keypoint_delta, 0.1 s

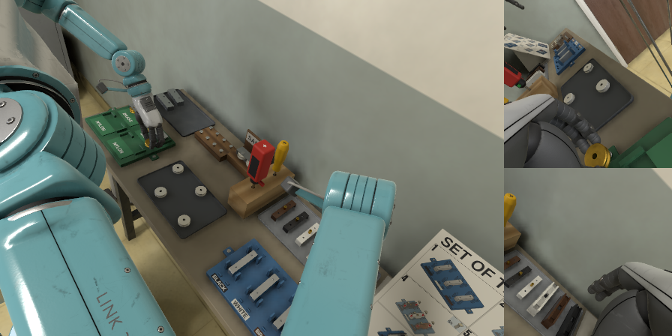R 230 443 288, 0 100 0, 74 0 67, 96, tips 15 -12 123, 21 106 124, 4 106 125. L -194 648 700, 0 100 1, -71 -1 70, 24, tips 14 -27 124, 25 -66 126, 7 -66 125. Base. Camera 706, 12 71 70, 99 -17 0

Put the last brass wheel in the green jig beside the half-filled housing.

R500500500 L492509538511501487488500506t502487497i499507498m500505498 B500500500
